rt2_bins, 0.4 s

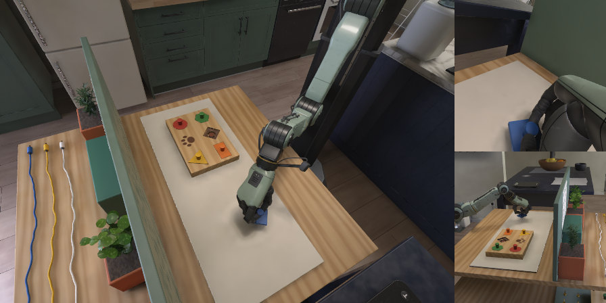R 748 48 56, 5 26 -96, 98 -18 0, 7, tips 23 36 128, 24 72 130, 8 53 85, -13 49 76. Base. Camera 1073 103 748, -54 -32 -78, -57 82 6

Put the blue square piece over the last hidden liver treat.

0 89 62 160 127 129 120 255 128 128 128 128 128 128 128 128 125 128 128 126 128 128 128
